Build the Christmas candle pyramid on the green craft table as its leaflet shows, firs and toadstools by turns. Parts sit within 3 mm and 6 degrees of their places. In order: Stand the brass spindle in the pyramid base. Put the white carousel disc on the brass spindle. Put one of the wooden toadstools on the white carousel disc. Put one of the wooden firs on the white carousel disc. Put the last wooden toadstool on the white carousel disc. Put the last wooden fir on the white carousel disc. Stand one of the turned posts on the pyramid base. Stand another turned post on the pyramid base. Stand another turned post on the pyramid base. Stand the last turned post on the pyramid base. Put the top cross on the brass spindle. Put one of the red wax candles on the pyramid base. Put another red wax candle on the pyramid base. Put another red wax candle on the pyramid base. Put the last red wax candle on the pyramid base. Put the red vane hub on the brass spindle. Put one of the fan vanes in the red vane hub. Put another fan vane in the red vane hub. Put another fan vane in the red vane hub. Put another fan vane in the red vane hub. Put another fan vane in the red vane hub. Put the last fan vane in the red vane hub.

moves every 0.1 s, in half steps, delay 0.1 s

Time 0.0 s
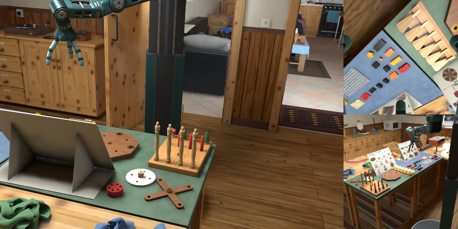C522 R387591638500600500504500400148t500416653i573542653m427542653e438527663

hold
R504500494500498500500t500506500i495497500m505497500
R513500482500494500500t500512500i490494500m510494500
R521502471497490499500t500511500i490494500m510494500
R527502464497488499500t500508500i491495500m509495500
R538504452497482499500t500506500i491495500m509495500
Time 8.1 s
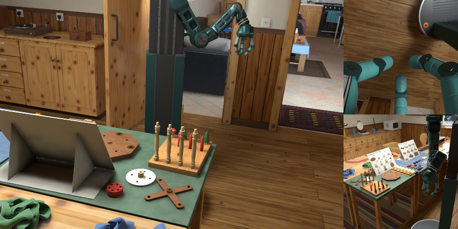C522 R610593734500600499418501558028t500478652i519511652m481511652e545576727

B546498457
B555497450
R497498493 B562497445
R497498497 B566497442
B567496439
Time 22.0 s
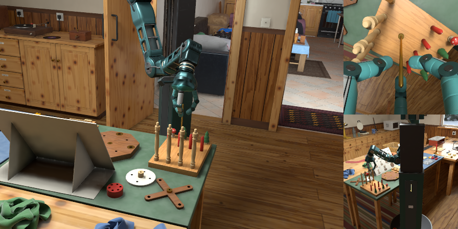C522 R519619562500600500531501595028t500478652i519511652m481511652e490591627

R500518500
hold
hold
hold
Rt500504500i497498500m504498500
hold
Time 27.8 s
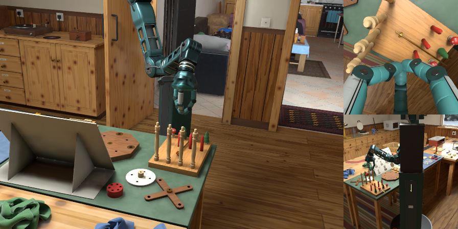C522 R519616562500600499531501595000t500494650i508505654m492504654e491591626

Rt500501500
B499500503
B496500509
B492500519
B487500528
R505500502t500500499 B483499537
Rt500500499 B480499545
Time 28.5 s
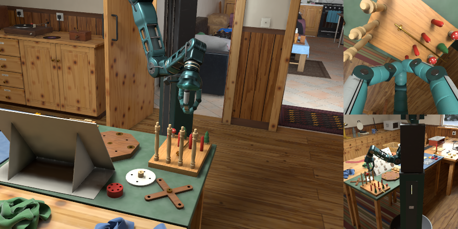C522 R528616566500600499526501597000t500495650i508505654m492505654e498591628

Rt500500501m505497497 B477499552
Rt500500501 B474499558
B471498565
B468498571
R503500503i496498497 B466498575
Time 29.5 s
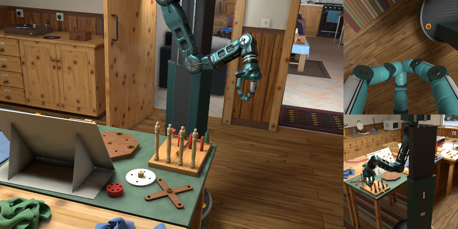C522 R599616616500600499476501597000t500494650i508505653m492505653e543591657

B462497584
B463497582
B465497579
B467497574
B468497570
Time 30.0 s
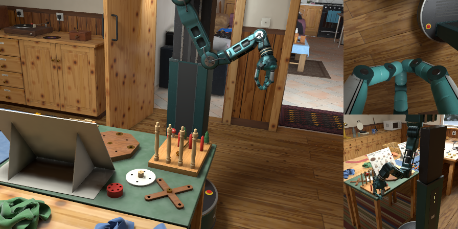C522 R626616661500600499448501585000t500494650i508505653m492505654e559591683

B471498564
B474498557
Rt500499500 B477498551
R499498496 B480498544
B484499535
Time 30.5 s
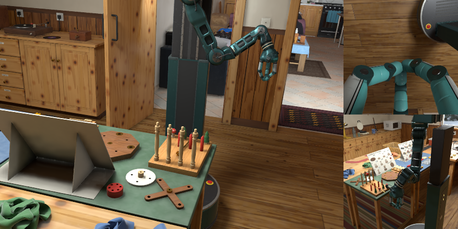C522 R636616697500600499430501572000t500494650i508505653m492505654e566591703

B488499527
B492499519
Rt500495502i502501501m498501500 B496499511
R500500496i499500500m499500500
Rt500496501
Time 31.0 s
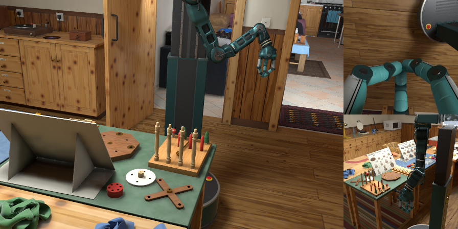C522 R638616709501600499426501567003t500491651i509505653m491505653e568591709

Rt500499500i498499500m502499500
Ri498499500
Ri498499500m503499500
Rt500497500i500500499m501500499
Rt500509495i484491489m516491489
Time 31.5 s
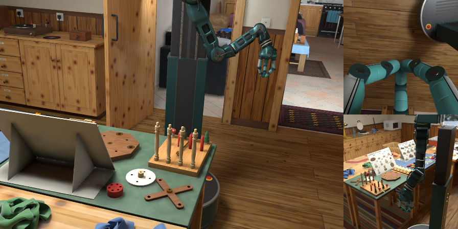C522 R638616709501600500425501567002t500489651i507504653m492504654e568591709

Rt500521487i472484476m529483475
Rt500527481i466480465m535480464
Rt500518488i472484475m528484474
R499502498500502500500t500514491i476486480m524486479 B500500500
R501512491504514499500t500506495i486492487m514492487
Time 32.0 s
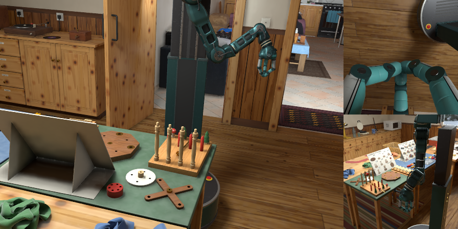C522 R638616709501600500426501567000t500493649i505503651m495503651e568591709

R501524480507528495500t500494500i503502497m497502497
R499536468512542493500t500486503i514508502m486508502
R498546460514552491500t500486504i515508503m485508503
R498548456514558491500t500491503i511506503m489506503
R500548455511558489500t500498501i504502501m496502501
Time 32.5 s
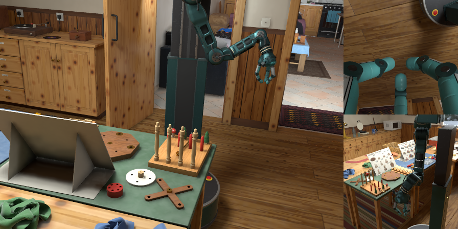C522 R638626701509599508456496590027t500479652i519511652m481511653e564592705

R499548451508558488500
R496548448508558486500i499499500m501499500
R492546443506558487500t500501500
R490544440503558486500m502499500
R487544437503558486500i499499500
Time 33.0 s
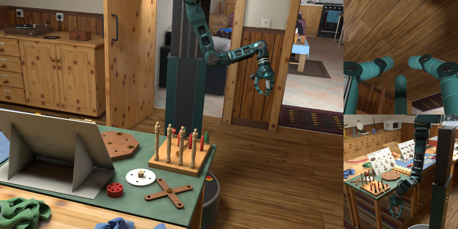C522 R637638687524597506507492599026t500480652i518511652m481511653e560595700

R482544434501558485500
R479542431498558484500
R474542431494558485500t500501501i499499500m501499500
R467540429494558485500
R462538427492558484500t500501500
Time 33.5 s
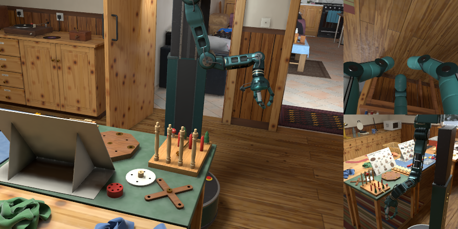C522 R631649669536592488554489583023t500480653i517510652m483510653e554597697

R456536427490558485500
R450534429488558485500
R443532427486558484500
R437530428484556485500
R430530432482556485500
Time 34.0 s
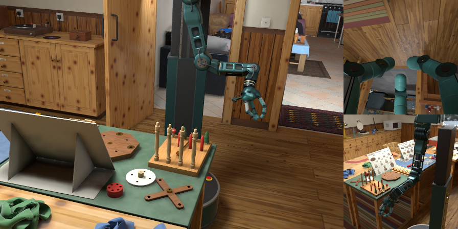C522 R617658649536584459587486547022t500481652i517510652m483510653e548598695

R425526436479556484500
R417522439477554485500
R412520441477554485500
R406516448476552488500
R402514453474552488500
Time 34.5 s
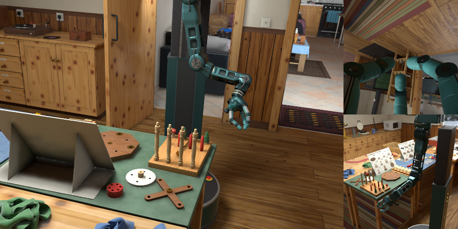C522 R594664632519569430597478504022t500481652i517510652m483510653e542599695

R398510461470550488500
R394508469468550488500
R393504476469548490500
R393500482469548490500
R392498491467546491500
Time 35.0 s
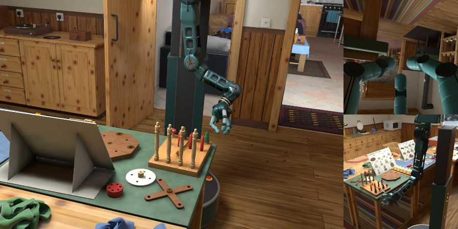C522 R566665624489546412589465470022t500481652i517510652m483510653e536600696

R392496496467542493500
R400498495471538496500
R416502487475532496500
R444508476484518497500
R471510473
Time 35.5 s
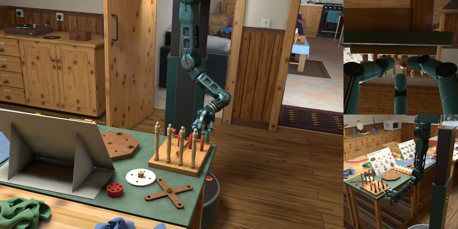C522 R542664621464526410576452456022t500481652i517510652m483510653e534600696

R490506480500502500500
hold
hold
R500500500500500500500
R496500489
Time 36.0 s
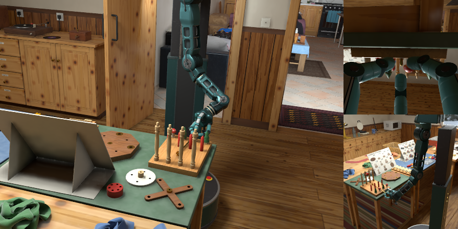C522 R541665618463526411575452455022t500481652i517510652m483510653e535600694

R491500476
R489500470
R489500470
R488500473
R489500476
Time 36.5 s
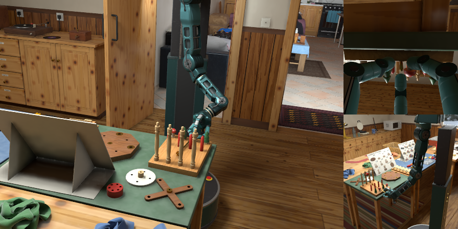C522 R538665611463526411575452455022t500481652i517510652m483510653e537600691

R494500485
hold
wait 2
Rt500504501i497498500m503498500
hold
Rt500504500i497498500m503498500
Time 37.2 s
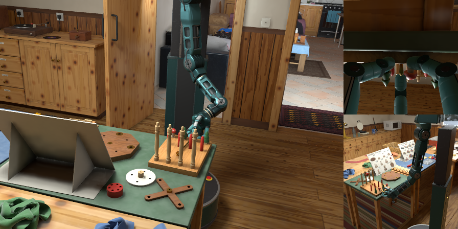C522 R537665609463526411575452455019t500483653i515509653m485509653e537600690

Rt500506499i497498500m503498500
Ri497498500m503498500
Ri497498500m503498500
Ri497498500m503498500
Ri497498500m503498500
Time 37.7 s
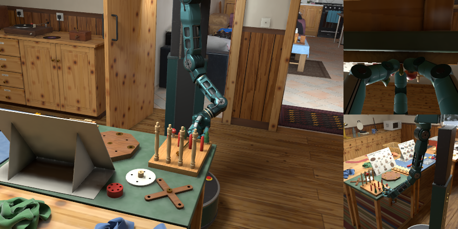C522 R537665609463526411575452455007t500490652i511506653m489506653e537600690

Ri497498499m503498499
Ri496498499
Ri497498500m504498499
hold
Rt500506499i495497498m506497497
Rt500505499i493496496m507496496
Rt500506499
Rt500507498m507496496
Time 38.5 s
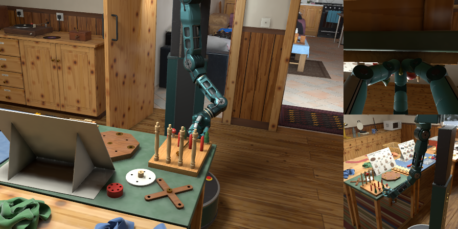C522 R537665609463526411575452455002t500491653i508505653m492505653e537600690

Rt500509496
Rt500510494
hold
hold
hold
hold
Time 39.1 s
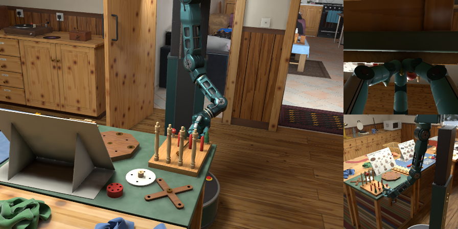C522 R537665609463526411575452455002t500492652i509505654m492505653e537600690

Rt500499500i495497497
hold
Rt500499500
Rt500502499m506497497
Rt500504498m505497497
Rt500505497m504498497
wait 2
Rt500502500
Rt500503501m504498498
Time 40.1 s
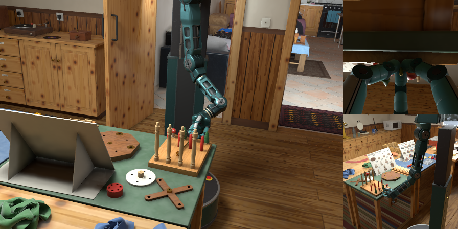C522 R537665609463526411575452455003t500490652i509505653m492505652e537600690

Rt500505500m503498498
Rt500506499
R500498500t500506497
R500484500503500497500t500504497
R500470500507500495500
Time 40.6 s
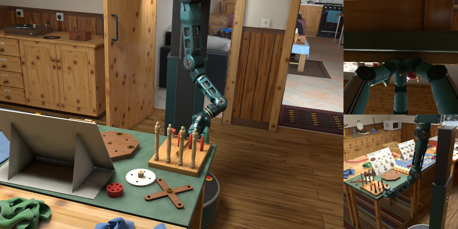C522 R537664609463527411575452455002t500492654i509505653m492505652e536600691

R499456498512498498500
R498448494515498501500
R497446493517496506500
R497452491518494513500
R497462491516492513500
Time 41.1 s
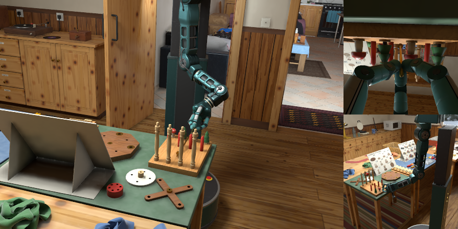C522 R537652608465538414578461451002t500491653i509505653m492505652e531601697

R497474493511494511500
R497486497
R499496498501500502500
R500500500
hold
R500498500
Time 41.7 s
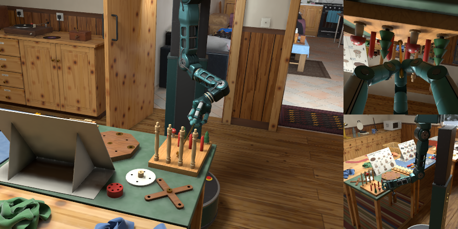C522 R536649607465541416581467451002t500491653i509505653m492505652e531601697

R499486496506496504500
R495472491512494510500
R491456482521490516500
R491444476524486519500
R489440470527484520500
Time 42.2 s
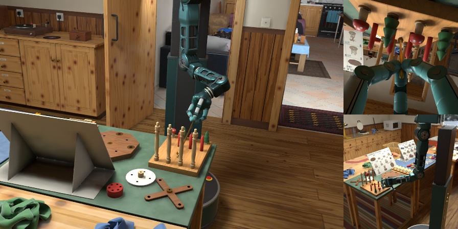C522 R535640604467549419587482454002t500492653i509505653m492505652e531600696

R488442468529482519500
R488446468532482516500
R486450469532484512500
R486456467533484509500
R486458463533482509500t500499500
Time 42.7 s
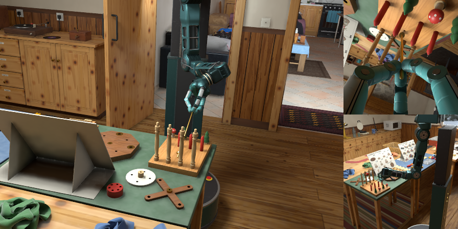C522 R531627596472567431594504466002t500492653i509505653m491505652e534600688

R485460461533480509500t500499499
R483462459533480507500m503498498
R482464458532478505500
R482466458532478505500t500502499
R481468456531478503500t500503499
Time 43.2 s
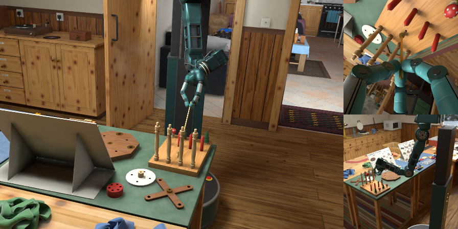C522 R527618586479584449598517488003t500491652i509505653m491505652e537595672

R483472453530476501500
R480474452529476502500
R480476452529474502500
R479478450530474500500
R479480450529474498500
